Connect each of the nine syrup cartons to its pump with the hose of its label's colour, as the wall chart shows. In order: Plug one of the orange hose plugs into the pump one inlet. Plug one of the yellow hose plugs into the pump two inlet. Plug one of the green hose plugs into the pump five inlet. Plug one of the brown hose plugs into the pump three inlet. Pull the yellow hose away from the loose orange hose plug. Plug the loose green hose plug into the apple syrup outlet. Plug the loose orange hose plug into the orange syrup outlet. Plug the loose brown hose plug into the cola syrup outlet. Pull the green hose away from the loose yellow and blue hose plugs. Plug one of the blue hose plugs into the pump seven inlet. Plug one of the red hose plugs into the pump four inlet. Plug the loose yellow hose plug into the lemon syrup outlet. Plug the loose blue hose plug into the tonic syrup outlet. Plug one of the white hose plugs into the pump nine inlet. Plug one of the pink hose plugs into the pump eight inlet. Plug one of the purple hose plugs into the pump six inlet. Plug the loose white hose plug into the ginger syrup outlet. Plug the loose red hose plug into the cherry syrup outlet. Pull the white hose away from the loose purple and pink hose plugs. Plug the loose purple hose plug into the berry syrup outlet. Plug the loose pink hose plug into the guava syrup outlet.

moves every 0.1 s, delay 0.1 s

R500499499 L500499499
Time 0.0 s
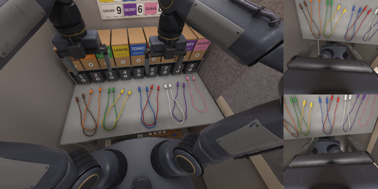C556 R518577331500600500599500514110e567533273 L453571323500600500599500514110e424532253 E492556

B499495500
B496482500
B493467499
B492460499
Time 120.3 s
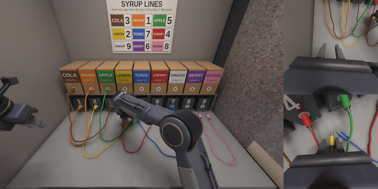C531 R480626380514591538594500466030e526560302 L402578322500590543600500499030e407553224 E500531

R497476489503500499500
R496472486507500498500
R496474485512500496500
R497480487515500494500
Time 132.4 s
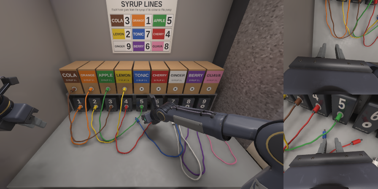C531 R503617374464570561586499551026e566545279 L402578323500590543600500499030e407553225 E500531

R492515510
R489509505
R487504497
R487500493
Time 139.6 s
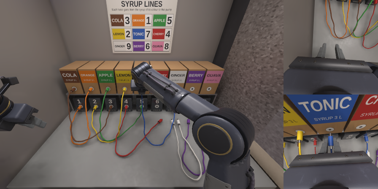C531 R499582393500576565600500500016e542548290 L402578322500590543600500499030e407553224 E500531

hold
hold
hold
R502499500
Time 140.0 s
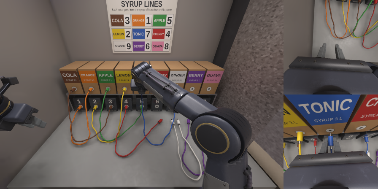C531 R499582393500576565600500500016e541548290 L402578322500590543600500499030e407553224 E500531

R502499502
R501499504
R501499505499500500500
R501500505
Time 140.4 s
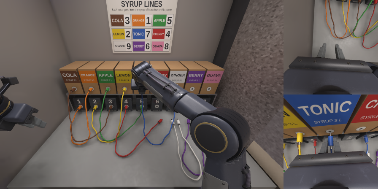C531 R499582394500576565600500500016e541549291 L402578322500590543600500499030e407553224 E500531

R501499505
R501499505
R502499506
R502499507
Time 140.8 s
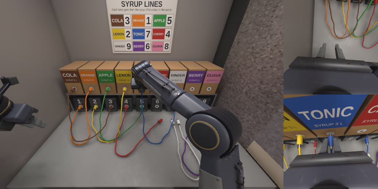C531 R499582397500577564600500500016e540551294 L402578322500590543600500499030e407553225 E500531

R502499508
R502499508
R502499509
R502499511
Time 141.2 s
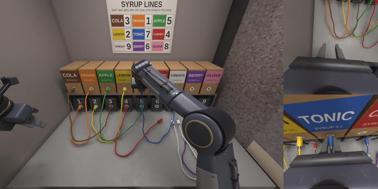C531 R499582398500578563600500500016e538552296 L402578323500590543600500499030e407553225 E500531

R502499513
R502499511
R502499514
R502499514
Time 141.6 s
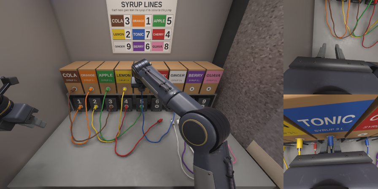C531 R498582401500578563600500500016e537554298 L402578323500590543600500499030e407553225 E500531

R501500501501500500500
R502500501502500501500
R501500501502500501500
hold
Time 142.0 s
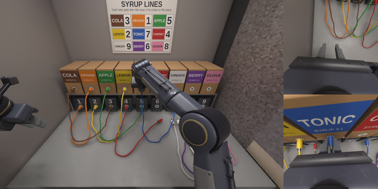C531 R499582400500578563600500500016e538553297 L402578323500590543600500499030e407553225 E500531

hold
hold
R501499499500500500500
hold
hold
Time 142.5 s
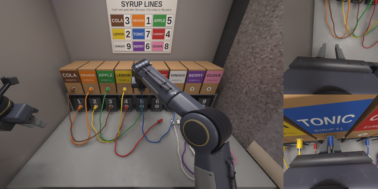C531 R499582400500578563600500500016e538553297 L402578322500590543600500499030e407553225 E500531

hold
R501500499500500500513
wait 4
R501499499
hold
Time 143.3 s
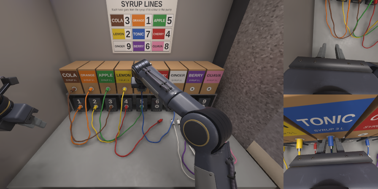C531 R499583400500578563600500500029e538553297 L402578322500590543600500499030e407553224 E500531

hold
R501498499
R502494496502500500500
R503489493
R510485487
R518486484501501500500
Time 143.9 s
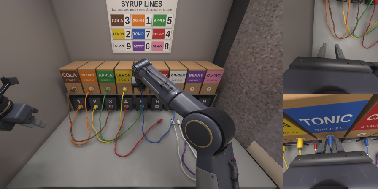C531 R499581399500577564600500500029e539552295 L402578322500590543600500499030e407553224 E500531

R529495481
R537507480500502500500
R543518478500503501500
R542524475
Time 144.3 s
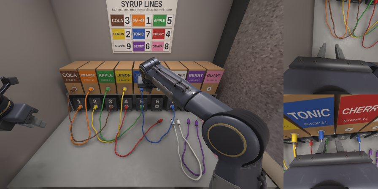C531 R510579391501576565600500498029e548546286 L402578322500590543600500499030e407553225 E500531

R541525473500502500500
R542526472500503500500
R542527472500503500500
R542527473500502500500
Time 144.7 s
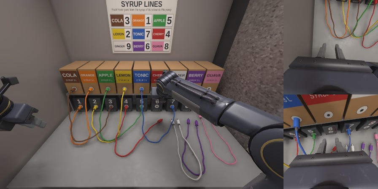C531 R527590381503576565600501495029e561542273 L402578323500590543600500499030e407553225 E500531

R542527473500502500500
R541526475500502500500
R539526480500502500500
R535526486500502500500
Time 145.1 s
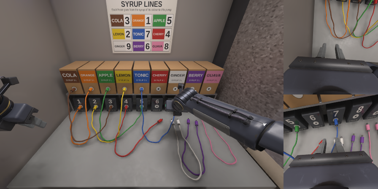C531 R544601370505575566600501492029e571542261 L402578323500590543600500499030e407553225 E500531

R528521492500502500500
R518514496
R509507498
hold
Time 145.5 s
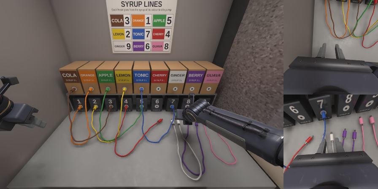C531 R556610366506575566599501489029e574542257 L402578323500590543600500499030e407553225 E500531

hold
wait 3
R500499500
hold
hold
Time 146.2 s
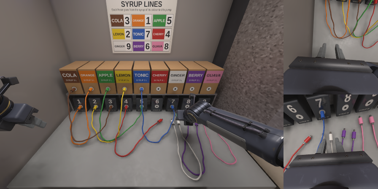C531 R556611366507575566599501489029e574542257 L402578323500590543600500499030e407553225 E500531

hold
R501507503
R501515508499499500500
R502524513499498499500
R502530515499498499500
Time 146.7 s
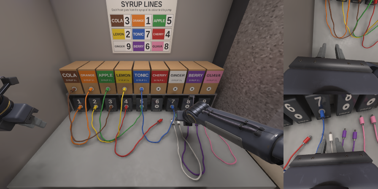C531 R557614368506576565599501490029e573542259 L402578323500590543600500499030e407553225 E500531

R501529513499498500500
R501522509
R501514505
R501509502
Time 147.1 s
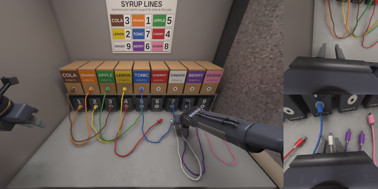C531 R557624373505577564600500492029e570543269 L402578322500590543600500499030e407553225 E500531

hold
R500501499
hold
R500499499500500500470
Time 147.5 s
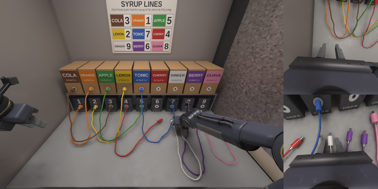C531 R557628374505576564600500492029e569543271 L402578323500590543600500499030e407553225 E500531

hold
hold
hold
hold
hold
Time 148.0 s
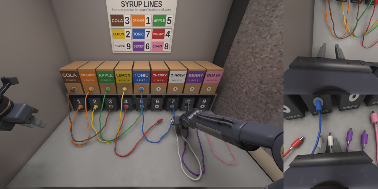C531 R557628374505577564600500492017e569543271 L402578323500590543600500499030e407553225 E500531

hold
hold
R500494499
R501488499
R506481501
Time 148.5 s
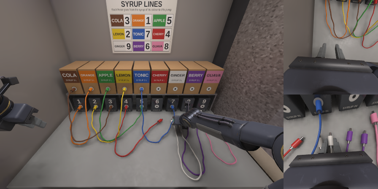C531 R557628374505577564600500492016e569543270 L402578323500590543600500499030e407553225 E500531

R514477504
R527481507500499500500
R539488510500498500500
R547494513500498500500
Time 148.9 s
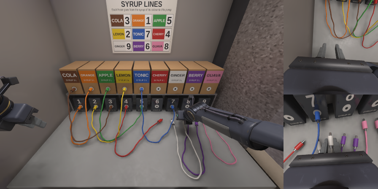C531 R563619376505577564600500493016e572543268 L402578323500590543600500499030e407553225 E500531

R550496514500498500500
R552497515500497500500
R551498514
R550498514501498499500
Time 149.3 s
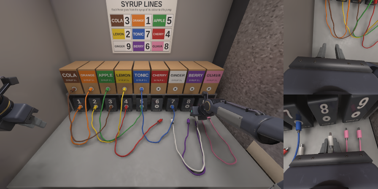C531 R584617382502577564600500496016e577546271 L402578323500590543600500499030e407553225 E500531

R546498515501498499500
R538499516500498500500
R526500516
R514500513
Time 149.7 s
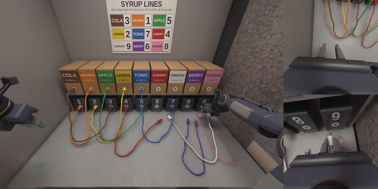C531 R603617389501577564600500499016e583551278 L402578322500590543600500499030e407553225 E500531

R505500509
R501499504
hold
hold
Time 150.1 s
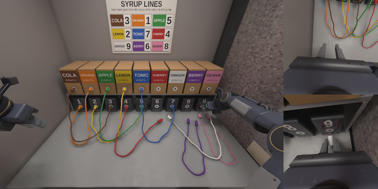C531 R606617393500577564600500499016e585553283 L402578322500590543600500499030e407553224 E500531

hold
hold
R500500502500499500500
R500500504
R500500505
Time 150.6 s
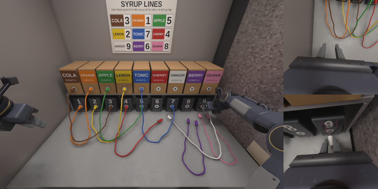C531 R606618394500577564600500500016e585554283 L402578322500590543600500499030e407553225 E500531

R499499505
R500498505
R500499505
R500500506
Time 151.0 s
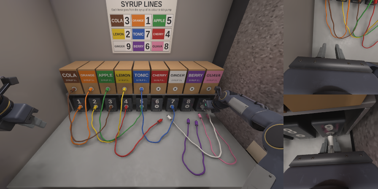C531 R606617396500577564600500500016e585555285 L402578322500590543600500499030e407553225 E500531

R500500507501500499500
R500500508
R500500508
R500500509501500500500
